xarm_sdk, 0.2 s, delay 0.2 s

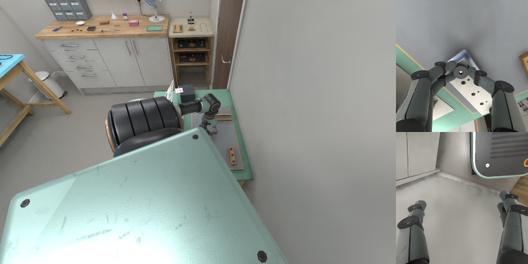R 184 -265 628, 3 -4 -100, 2 100 -4, 126, tips 0 -75 146, 12 74 147, -12 74 147. L 369 528 938, 0 0 -100, 45 -89 0, 19, tips 0 18 145, 12 -17 146, -12 -18 146. Base. Head 65 54. Camera 83 68 1682, 25 53 -81, 90 -43 0
right.set_servo_cartesian([184.4, -265.3, 627.5, -177.9, 1.8, 178.9])
right.set_gripper_position(850)
right.move_thumb(0.0, -74.9, 145.6)
right.move_index(11.5, 73.6, 146.7)
right.move_middle(-11.5, 73.6, 146.7)
left.set_servo_cartesian([368.8, 527.6, 937.5, 179.9, 0.4, 26.9])
left.set_gripper_position(125)
left.move_thumb(0.0, 18.3, 144.8)
left.move_index(11.5, -17.2, 146.2)
left.move_middle(-11.5, -17.6, 146.1)
base.move(0.0, 0.0, 0.0)
head.move(64.7, 54.0)

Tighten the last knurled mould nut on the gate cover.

right.set_servo_cartesian([184.3, -265.4, 627.4, -177.9, 1.9, 178.9])
left.set_servo_cartesian([367.6, 526.6, 938.3, 180.0, 0.3, -27.6])
left.set_gripper_position(23)
left.move_thumb(0.0, 8.2, 141.0)
left.move_index(11.5, -7.7, 143.1)
left.move_middle(-11.5, -8.0, 143.1)
base.move(0.1, 0.1, 0.0)
